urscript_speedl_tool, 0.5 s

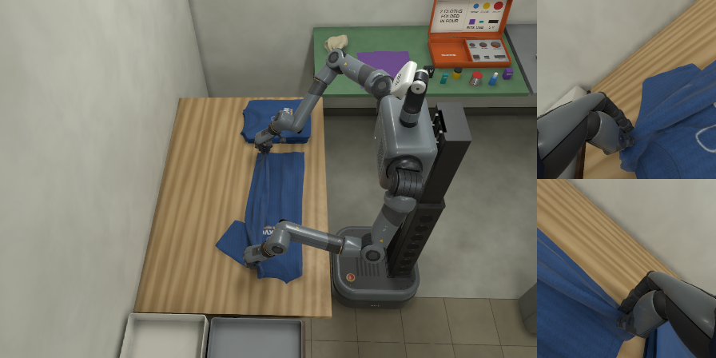R -101 1687 1369, 4 100 0, -100 4 2, 2, tips 16 32 124, 24 49 125, 6 50 125, -13 48 121. L -135 1683 790, 0 100 0, 100 1 -1, 0, tips 15 -37 124, 24 -52 125, 6 -52 125, -13 -48 121. Base. Camera 1758, -4 81 58, 100 5 0

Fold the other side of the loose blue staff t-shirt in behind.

speedl(in_tool([-0.009, -0.089, -0.077, 0.08, 0.00, 0.01]), a=5) # right
rq_move(255) # right
set_thumb([0.000, 0.000, 0.000]) # right
set_index([0.000, 0.000, 0.000]) # right
set_middle([0.000, 0.000, 0.000]) # right
set_ring([0.000, 0.000, 0.000]) # right
speedl(in_tool([-0.008, 0.084, -0.084, 0.00, 0.00, 0.00]), a=5) # left
rq_move(255) # left
set_thumb([0.000, 0.000, 0.000]) # left
set_index([0.000, 0.000, 0.000]) # left
set_middle([0.000, 0.000, 0.000]) # left
set_ring([0.000, 0.000, 0.000]) # left
set_base([0.000, 0.000, 0.000])
